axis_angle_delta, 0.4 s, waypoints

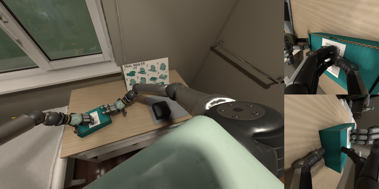R 561 -5 53, 1 85 -52, 1 52 85, 43, tips 0 -28 145, 23 102 130, 0 32 147, -23 103 129. L 556 137 84, -1 -57 -82, 0 82 -57, 0, tips 0 4 143, 23 -1 145, 0 -9 148, -23 1 145. Base. Head -30 52. Camera 120 -38 778, 53 -31 -79, -50 -87 0

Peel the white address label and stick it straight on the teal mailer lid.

right position: -0.2 0.2 -0.6; rotation: -0.93 0.37 -0.03 0.9; gripper: 2.6; thumb: 0.0 0.0 0.0; index: 0.0 0.0 0.0; middle: 0.0 -2.0 -0.2; ring: 0.0 -0.1 0.1
left position: -1.4 0.0 -0.2; rotation: -0.33 0.92 -0.19 0.3; thumb: 0.0 -0.5 -0.2; index: 0.0 0.1 0.0; middle: 0.0 0.9 -0.4; ring: 0.0 -0.1 0.0
base: 0.0 0.0 0.0
